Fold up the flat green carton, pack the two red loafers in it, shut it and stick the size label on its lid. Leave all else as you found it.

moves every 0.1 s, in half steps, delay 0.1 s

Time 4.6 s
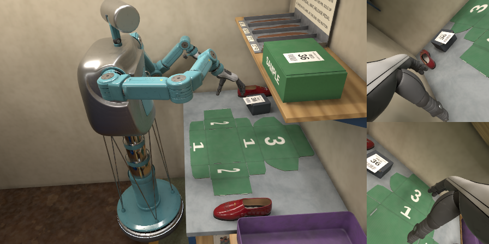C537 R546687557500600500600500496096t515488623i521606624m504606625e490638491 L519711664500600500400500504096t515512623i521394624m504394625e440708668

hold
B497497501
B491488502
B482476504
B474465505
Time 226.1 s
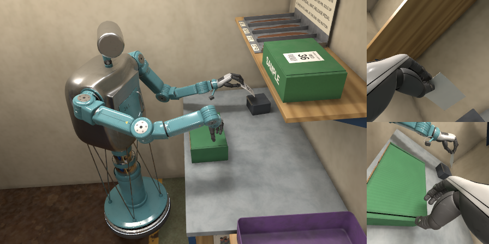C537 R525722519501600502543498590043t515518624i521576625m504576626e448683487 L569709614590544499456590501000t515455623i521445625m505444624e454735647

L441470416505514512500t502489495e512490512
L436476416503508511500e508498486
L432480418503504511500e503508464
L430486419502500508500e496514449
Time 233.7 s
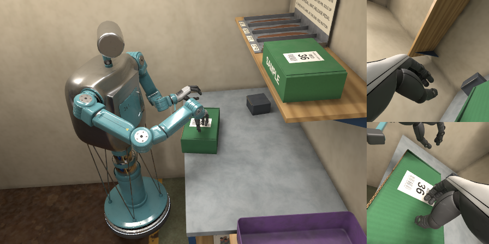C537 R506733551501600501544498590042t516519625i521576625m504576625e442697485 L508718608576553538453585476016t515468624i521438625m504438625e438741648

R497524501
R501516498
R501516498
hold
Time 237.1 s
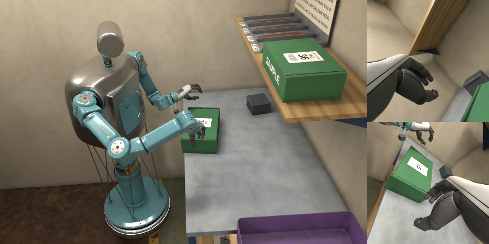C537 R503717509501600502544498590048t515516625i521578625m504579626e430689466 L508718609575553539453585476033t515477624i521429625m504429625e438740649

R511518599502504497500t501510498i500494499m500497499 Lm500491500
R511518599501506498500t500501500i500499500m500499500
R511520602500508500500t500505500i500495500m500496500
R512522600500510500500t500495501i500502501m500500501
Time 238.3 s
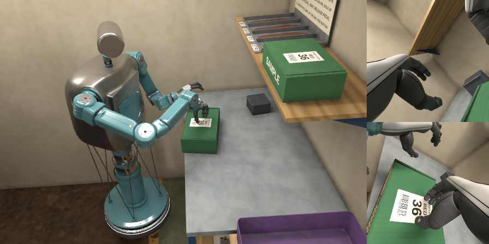C537 R509729566501600502559498581043t515518624i521576626m504576625e447695494 L508718609575553539453585476057t515489624i521417625m504418625e438741648

R499526502
R500522500e497504498
R501518498
R499516497
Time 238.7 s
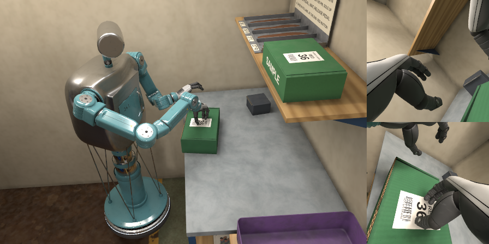C537 R509734568501600502560498580043t515517624i521576626m504576625e447697496 L508718609575553539453585476057t515489624i521417625m504418625e438740648

hold
Rt499500500
R501504498
R494492499
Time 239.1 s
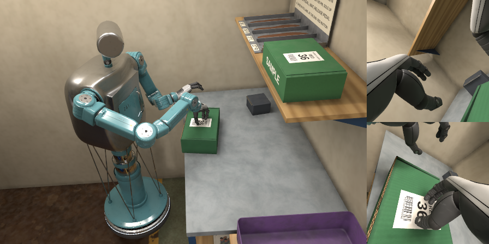C537 R509734568501600502560498580043t515518624i521576626m504576625e447697496 L508718609575553539453585476057t515489624i521417625m504418625e438740649

R465488505
R438490510
R449508507
R480522502
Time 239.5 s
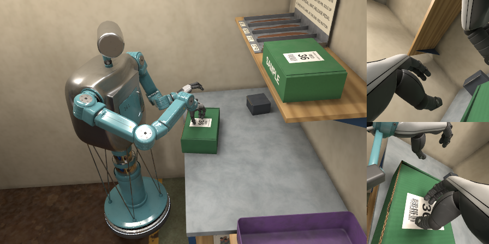C537 R501733569501600502560498580044t515517624i521576626m504576625e444699492 L508718609575553539453585476057t515489624i521417625m504418625e438740649

R498522499
R500516500t500501500
hold
R501516498
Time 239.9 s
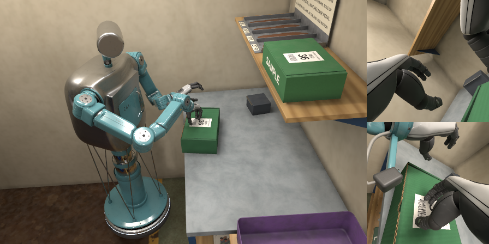C537 R500734569501600502560498580044t515517624i521576626m504576625e444699492 L508717609575553539453585476057t515489624i521417625m504418625e438740649

R501516498500500500500
hold
Rt501502501
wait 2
L504500500
Rt501502500
hold
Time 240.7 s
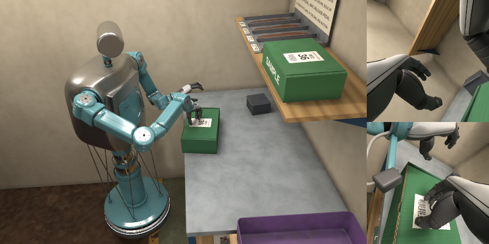C537 R500734569501600501560499580044t515517625i521576626m504576625e444699492 L508718609575553539453585476057t515489624i521417625m504418625e438740649

hold
R501502498t501496500i500506500m500506500
R499486497t501494500i500508499m500507500
R499464495t501492500i500509499
R495448488t500496500i500503500
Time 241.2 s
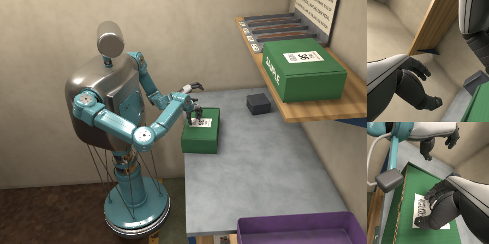C537 R500734569500600501560499580051t516515625i521581625m504580625e444699492 L509718609575553539453585476057t515489624i521417625m504418625e438740649

R491454464i500499500
R483470439
R481478423
R478482419
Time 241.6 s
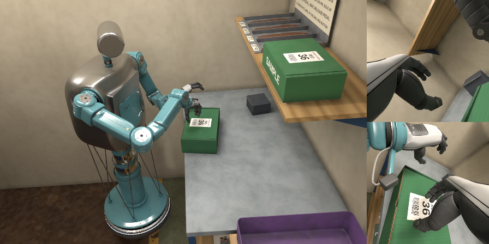C537 R498725562501600502560498580057t516511625i521583625m504583625e443695485 L509718609575553539453585476057t515489624i521417625m504418625e438740649

R480482421
R480484421e460486439
R478484419
R479482418
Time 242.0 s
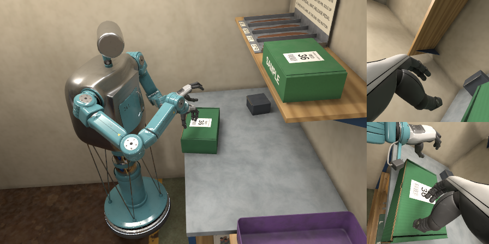C537 R493721545501600502560498580057t516510625i521583625m504583625e435694472 L509718609575553539453585476057t515489624i521417625m504418625e438740649

R480482421
R480484421
R480484421
R482484424
